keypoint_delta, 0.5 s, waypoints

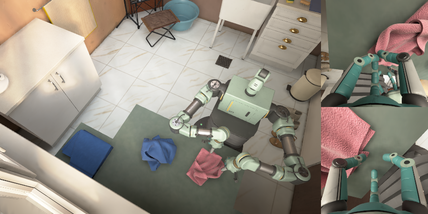R 373 1357 447, 0 100 0, 47 0 88, 46, tips 0 -30 146, 27 15 147, -27 15 147. L 427 1303 291, -13 99 7, -90 -9 -42, 11, tips 0 16 144, -5 3 142, -17 -8 144. Base. Camera 2183, 0 87 49, 100 0 0

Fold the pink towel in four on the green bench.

R501512501502499504497499496t500500500i500500500m500500500 L494498504491499496508501505t500477487i474515473m529515480 B500500500
